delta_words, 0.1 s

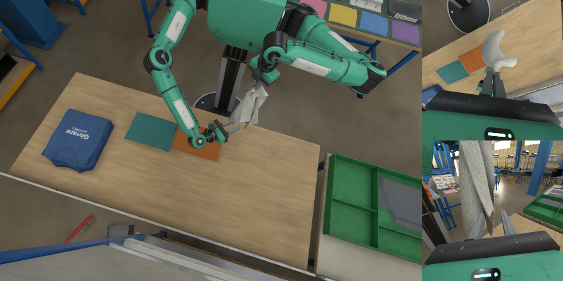R 187 925 457, 88 11 47, 48 -17 -86, 35. L 241 721 536, 0 100 0, 63 0 -78, 4. Base. Camera 2123, 7 93 37, 100 -8 0

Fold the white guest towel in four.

R right 0 L right 0 tipaway 0 close 4 B500500500
